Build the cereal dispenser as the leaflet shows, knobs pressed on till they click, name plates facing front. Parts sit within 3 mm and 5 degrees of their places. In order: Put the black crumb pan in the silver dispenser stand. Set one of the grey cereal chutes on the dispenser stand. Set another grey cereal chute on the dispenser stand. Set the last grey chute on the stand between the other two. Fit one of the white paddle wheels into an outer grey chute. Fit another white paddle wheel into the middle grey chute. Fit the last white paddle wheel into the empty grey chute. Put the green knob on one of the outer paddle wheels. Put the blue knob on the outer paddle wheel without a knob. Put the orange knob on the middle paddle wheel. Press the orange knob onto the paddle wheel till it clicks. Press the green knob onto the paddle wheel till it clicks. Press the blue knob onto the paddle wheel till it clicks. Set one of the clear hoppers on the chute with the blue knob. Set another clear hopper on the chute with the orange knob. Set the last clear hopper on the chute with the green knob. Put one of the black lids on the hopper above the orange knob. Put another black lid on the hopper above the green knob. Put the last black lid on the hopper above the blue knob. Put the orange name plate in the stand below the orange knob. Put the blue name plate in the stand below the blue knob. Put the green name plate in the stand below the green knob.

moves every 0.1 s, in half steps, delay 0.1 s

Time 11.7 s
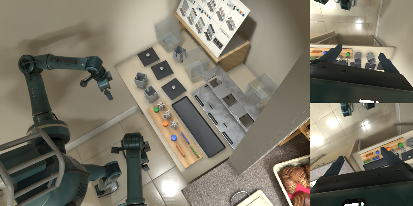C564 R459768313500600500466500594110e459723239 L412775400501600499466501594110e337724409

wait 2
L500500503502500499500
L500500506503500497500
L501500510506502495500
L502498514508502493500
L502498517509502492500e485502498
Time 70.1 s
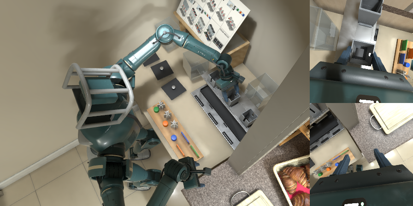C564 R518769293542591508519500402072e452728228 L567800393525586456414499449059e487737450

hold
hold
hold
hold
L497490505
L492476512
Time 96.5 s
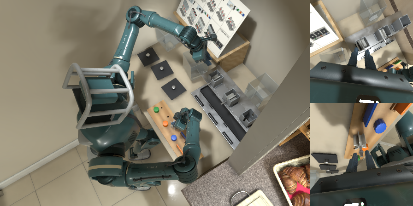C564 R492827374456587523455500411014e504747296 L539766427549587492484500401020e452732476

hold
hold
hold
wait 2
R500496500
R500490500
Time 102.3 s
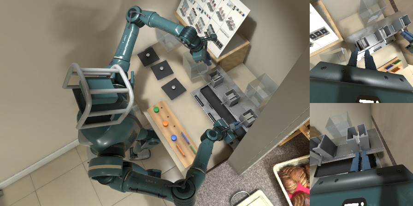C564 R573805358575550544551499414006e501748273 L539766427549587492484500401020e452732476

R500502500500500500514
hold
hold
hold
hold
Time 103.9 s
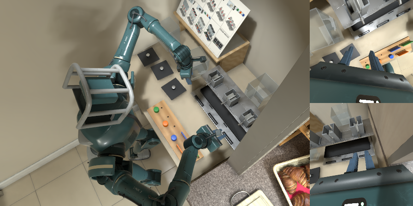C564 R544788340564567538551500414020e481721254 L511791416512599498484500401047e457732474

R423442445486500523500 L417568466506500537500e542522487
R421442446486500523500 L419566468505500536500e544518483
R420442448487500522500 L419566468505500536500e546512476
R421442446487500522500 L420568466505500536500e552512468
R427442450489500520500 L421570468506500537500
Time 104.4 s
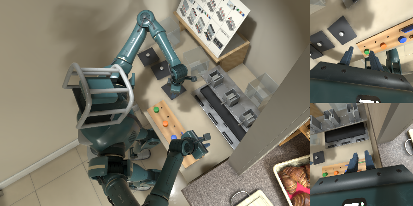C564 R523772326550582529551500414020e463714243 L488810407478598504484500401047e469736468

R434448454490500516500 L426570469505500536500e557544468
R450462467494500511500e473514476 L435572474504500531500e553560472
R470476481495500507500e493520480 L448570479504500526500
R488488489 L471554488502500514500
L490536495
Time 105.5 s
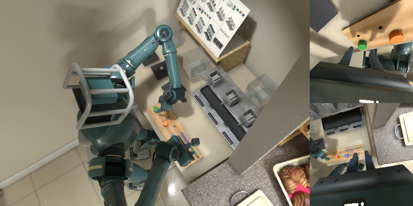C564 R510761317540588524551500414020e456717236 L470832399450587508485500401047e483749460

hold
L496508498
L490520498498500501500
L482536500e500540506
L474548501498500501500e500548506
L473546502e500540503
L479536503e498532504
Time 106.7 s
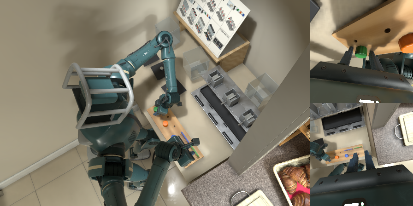C564 R510761317540588524551500414020e456716236 L464844399450586508484500401042e482762461

L497508500497500500463
hold
hold
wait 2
L499504498
L499498498
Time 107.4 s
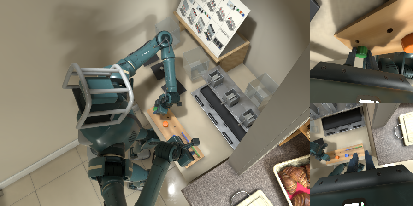C564 R510761317540588524551500414020e456717236 L464844400450586507484499401030e482762462

L503478500500498497500
L508458501503498495500
L524452503511496485500
L538456507516492476500
L545464509519492470500
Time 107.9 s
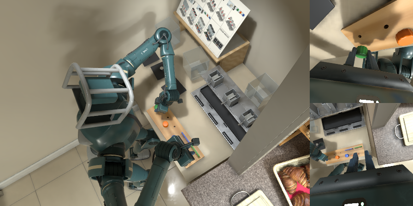C564 R510761317540588524551500414020e456716236 L467836400457590510487505401030e481757463

L545470509518490469500
L546474507518490469500
L548474509516490467500e508462479
L549476508515490466500
L550476509514490467500
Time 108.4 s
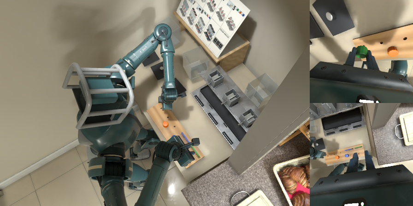C564 R510761317540588524551500414020e456717236 L481827403486596524503524403030e483745459

L550476509514490467500
L550476509512490465500
L549476508511490464500
L550478509509490465500
L550478509508492464500
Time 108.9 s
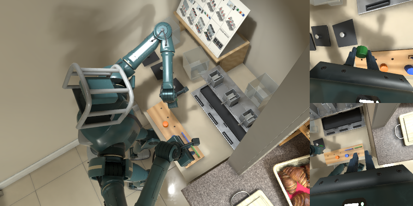C564 R510761317540588524551500414020e456717236 L495821405514593534521531407030e484740455

L552476508507492462500
L552476508505492464500e504482486
L550476509505492464500
L550476509505492464500
L550476509502492463500
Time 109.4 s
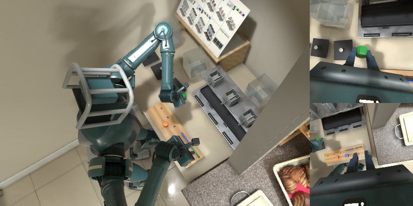C564 R510761317540588524551500414020e456716236 L507815407539583540537526411030e485736453

L550476509501494462500
L549478510501496462500
L549478510501496462500e505500490
L549478510500496463500e503498492
L550478512498496464500e502502499
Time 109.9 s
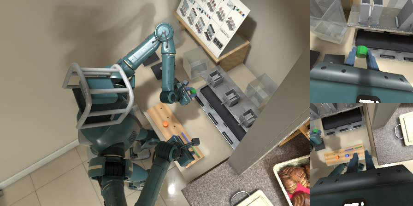C564 R510761317540588524551500414020e456717236 L521809410563564544548512413030e486736451

L550480515498498467500e500504503
L541488517500500479500
L532494515499500490500
L518498508
hold
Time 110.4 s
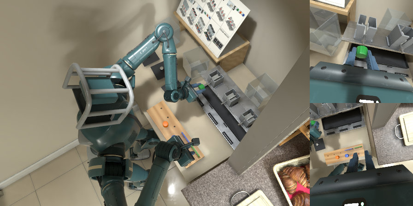C564 R510761317540588524551500414020e456717236 L532805414574551544551500414030e485737453

L500500500
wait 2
L502498499
L504498499497500500500
L507498502
L511500506
L514500509
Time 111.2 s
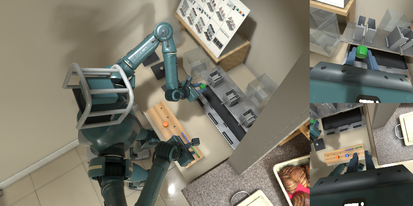C564 R510761317540588524551500414020e456717236 L533805414574551543551499414030e484737453

L518500511
L515500508
L510500505
hold
hold
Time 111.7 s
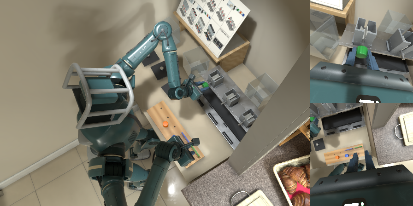C564 R510761317540588524551500414020e456717236 L537805416574551543551499414030e484737455

hold
L505500503
L508500506
L511500506
L512502508
L512502508502500499500
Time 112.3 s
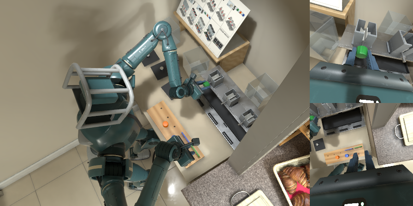C564 R510761317540588524551500414020e456717236 L539805417574551543551499414030e483737456

L514502509
L515504511
L519506513500498497500
Le499518508
L520506514
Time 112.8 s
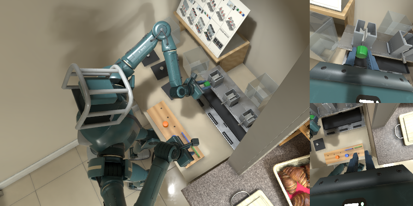C564 R509761317540588524551500414020e456717236 L539805417574551543551499414030e483738456

hold
hold
L515504511
L508502506502498499500
L501500502
L496498498500500500500
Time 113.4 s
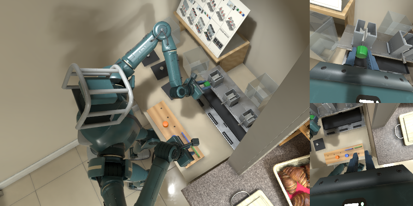C564 R510761317540588524551500414020e456717236 L539805417574551544551499414030e483739456

L492498497
L490500495
L493500495
L496500495
hold
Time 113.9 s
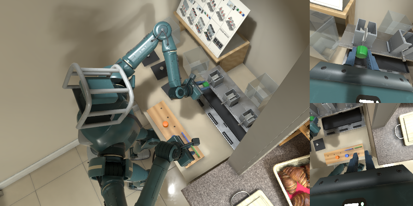C564 R510761317540588524551500414020e456717236 L537805416574551544551499414030e483739456

hold
hold
L496500498
L495500497
hold
hold
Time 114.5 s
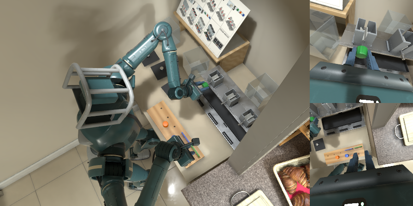C564 R510761317540588524551500414020e456717236 L536805416574551543551499414030e483739456

hold
L492500497
L485500492
L484500490
L485500492
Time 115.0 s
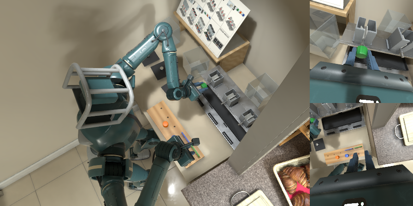C564 R510761317540588524551500414020e456717236 L534805414574551543551499414030e484740455

L490500495
hold
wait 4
L503500500
L507500502
L511500506
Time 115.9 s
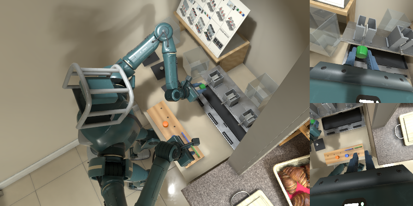C564 R510761317540588524551500414020e456717236 L533805414574551544551499414030e484740455

L514500509
L516500512
L514500509
L510500505
hold
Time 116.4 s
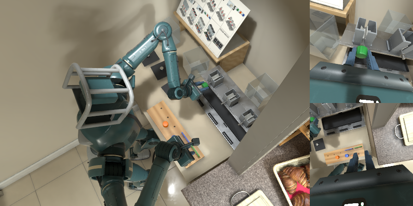C564 R510761317540588524551500414020e456717236 L536805416574551543551499414030e483740456

hold
L500500500
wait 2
L504500502
L508500506
L511500506
L510500505
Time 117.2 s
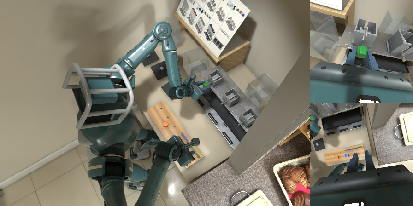C564 R510761317540588524551500414020e456717236 L538805417574551544551499414030e483740457

hold
hold
L500500500
L497500500500498500514
hold
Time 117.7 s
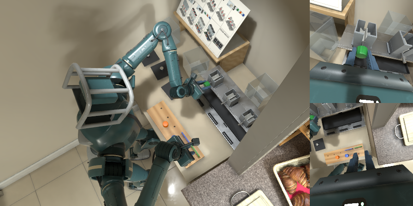C564 R510761317540588524551500414020e456717236 L539805417574551544551499414030e483740457

hold
hold
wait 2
R506490492502504499500 L489496494
R513476481502508496500 L476492484
R524456461502516493500 L457490469494500502500
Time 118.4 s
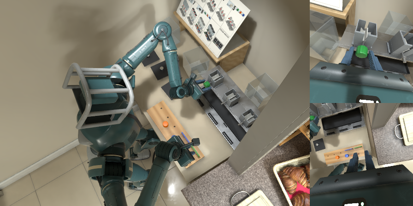C564 R511760316541588524550500413020e455717236 L537804416574551544552499414044e483740456

R534440444503524492500e483514483 L445492458491500508500e510490484
R538430437506528489500e488518484 L447502451483498514500e510492484
R538432440505526488500 L455512452476496521503
R528450457502520490500 L462520453474496525500
R516468473500512494500 L465522454473496526500
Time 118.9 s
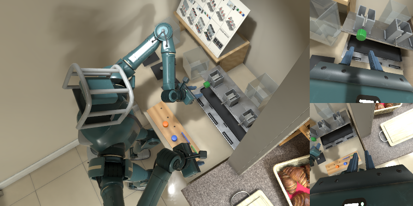C564 R519745302552583518532500405020e452720232 L525804406568563538553494415047e485739454

R508486488 L466522452473496526500
R502496496 L468522451474496525500
R500500500 L468522451474494525500e508508493
L465522451476494527500
L467522450476494527500
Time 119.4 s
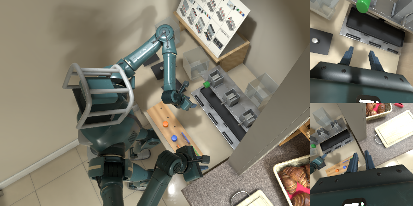C564 R521741299555582515527500404020e451720232 L514810391546587520560487421047e487743452

L468524451476494527500
L468524451477494528500
L468522451477494528500
L468524451477494528500
L468524451478492530500
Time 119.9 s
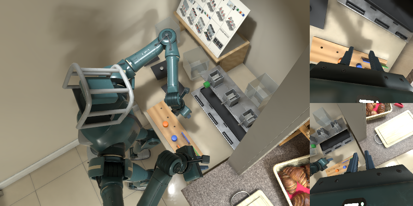C564 R521741299555582515527500404020e451720232 L505816378521598502568487428047e490750450

L468524451478492530500e509528492
L469524453480494528500e509528489
L469528455480494528500e508534488
L469530455481492530500
L472534458482494529500
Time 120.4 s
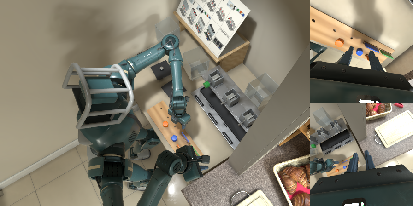C564 R521741299555582515527500404020e451720232 L497824365494598483575494434047e493759448

L474536464484494524500
L482536476489496518500
L491530489
L497518497500500503500
hold
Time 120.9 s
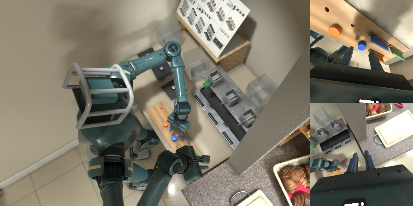C564 R521741299555582515527500404020e451719232 L492832358479594474578500437047e493767446

hold
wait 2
L500508497
L499520493497500500500
L494536487
L490548482
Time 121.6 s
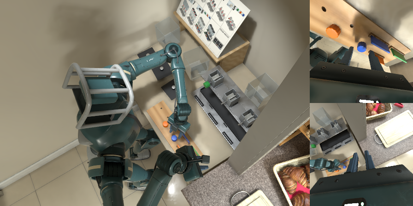C564 R521741299555582515527500404020e451719232 L492834357478594473578500438047e493768445

L490546485498500501500
L492534491
L495520494
L497512497
hold
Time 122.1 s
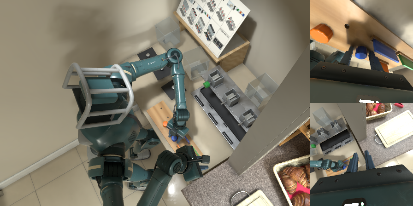C564 R521741299555582515527500404020e451719232 L490844354478593472578500437047e494774442

L499508498500500500460
L499508498500500500460
L499508498500500500460
L500508500500500500461
hold
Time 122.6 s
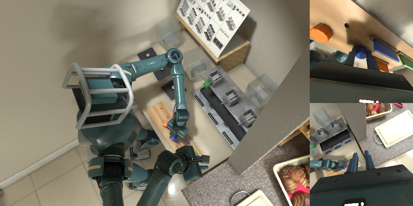C564 R521741299555582515527500404020e451720232 L490844354478593472578500437030e494774442

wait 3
L500506500
L500498500
L500482500
L506464500502500496500
L526454499507502486500
L543452497513504478500e517448480
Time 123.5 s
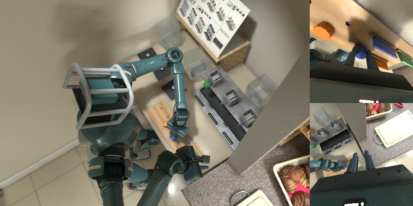C564 R521741299555582515527500404020e451720232 L490840354479594472578499437030e494772442

L551460498516506473500e519444467
L554468498516506470500e517450464
L557472498518506469500e514462464
L557474498521506469500e512464463
Re499498498 L558474497522506470500e513462457
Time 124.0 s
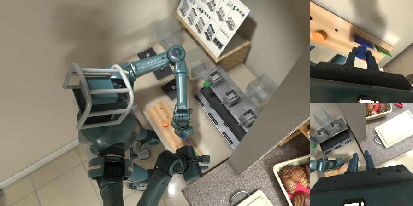C564 R521741299555582515527500404020e451720232 L505829353505599488572489432030e499757432

L560474498522506470500e510462457
L560476498522506470500e509468458
L558478500520506472500e506474458
L560476498522506470500e503468455
L558476497522506470500
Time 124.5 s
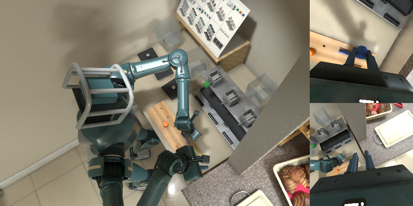C564 R521741299555582515527500404020e451719232 L519823353529596505566484426030e501750422

L558476497523504472500
L558474500524504473500
L558476500524504473500
L557474498524504473500
L557474498524504473500
